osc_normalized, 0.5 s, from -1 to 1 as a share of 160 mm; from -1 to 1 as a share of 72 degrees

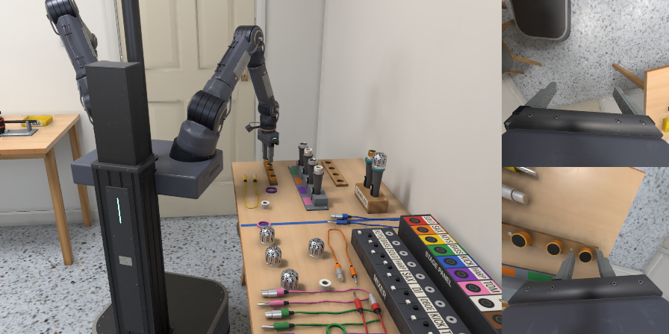R 429 -329 37, 0 0 -100, 76 65 0, 41. L 338 427 287, 0 0 -100, 0 100 0, 110. Base. Camera -1307 -731 734, 89 24 -38, 27 -96 0

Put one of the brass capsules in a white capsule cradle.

[-0.004, -0.001, -0.036, 0.000, 0.000, 0.000, 0.75, 0.000, 0.000, 0.000, 0.000, 0.000, 0.000, -1.00, 0.000, 0.000, 0.000]
